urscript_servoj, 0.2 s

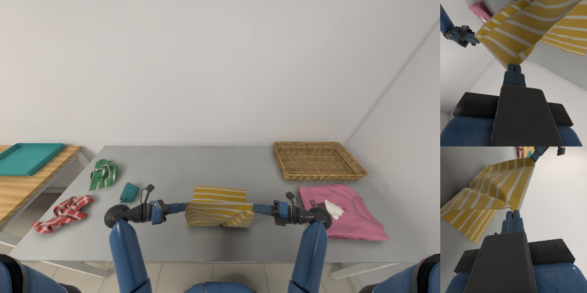R joints 29 -9 122 77 -106 -165, 398 -152 1041, 30 90 -30, 1 31 95, 2. L joints 28 -9 128 70 -107 151, 401 160 1045, 34 -83 -43, 66 54 -52, 2. Torso joints 717. Base. Head 0 42. Camera 113 0 1650, 74 0 -67, 0 -100 0
servoj([0.5018, -0.1579, 2.1359, 1.3485, -1.8499, -2.8816]) # right
rq_move(249) # right
servoj([0.4878, -0.1491, 2.2376, 1.2144, -1.8642, 2.6271]) # left
rq_move(250) # left
set_torso([0.717])
set_base([0.000, 0.000, 0.0000])
set_head([-0.0004, 0.7338])

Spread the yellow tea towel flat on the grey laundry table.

servoj([0.4522, -0.1179, 2.1132, 1.2288, -1.8599, -2.8769]) # right
rq_move(254) # right
servoj([0.4669, -0.1133, 2.1616, 1.1611, -1.8253, 2.5931]) # left
rq_move(255) # left
set_head([-0.0004, 0.7358])
